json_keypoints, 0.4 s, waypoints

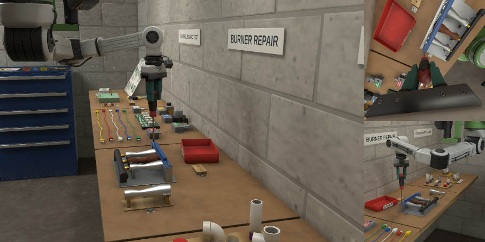R 724 239 240, 0 0 -100, -79 -61 0, 31. Base. Camera 476 -1125 481, 25 94 -23, 97 -25 1
{"arm": {"points": [724.5, 238.6, 360.4, 744.4, 254.6, 240.4, 704.1, 223.5, 240.3]}, "base": [0.0, 0.0, 0.000]}

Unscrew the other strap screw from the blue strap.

{"arm": {"points": [723.2, 239.2, 362.1, 733.2, 242.1, 242.1, 714.1, 235.5, 242.1]}}
